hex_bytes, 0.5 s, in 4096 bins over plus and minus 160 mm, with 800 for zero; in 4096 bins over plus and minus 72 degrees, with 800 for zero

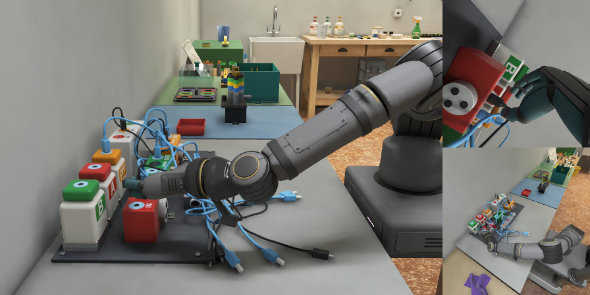R -134 305 678, -49 26 84, -87 -5 -49, 29, tips 13 19 105, 18 60 105, 4 60 105. Base. Camera 415, 0 33 94, 100 0 0

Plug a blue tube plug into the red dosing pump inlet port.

7D2724603744B1F7F6A3B800800800800800800800800800800800800
